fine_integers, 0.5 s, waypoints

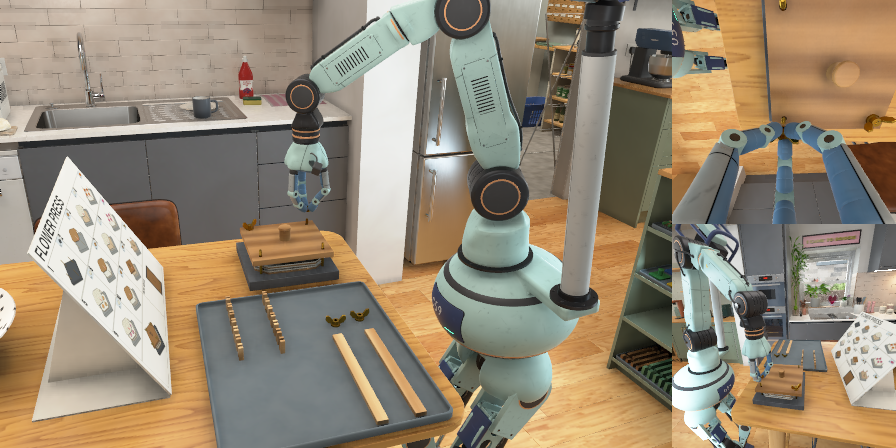R 360 -160 1064, -1 0 -100, 87 -50 -1, 7, tips 0 -11 147, 8 5 146, -12 9 147. Base. Camera 654 996 1545, -28 -87 -40, -96 29 2
36028,-15995,106356,-27115,-15721,122,745,0,-1112,14656,789,457,14633,-1226,855,14736,0,0,0

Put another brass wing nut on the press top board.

36078,-15938,104473,-27119,-15725,130,0,0,-560,14391,180,238,14327,-256,207,14236,12,-7,0
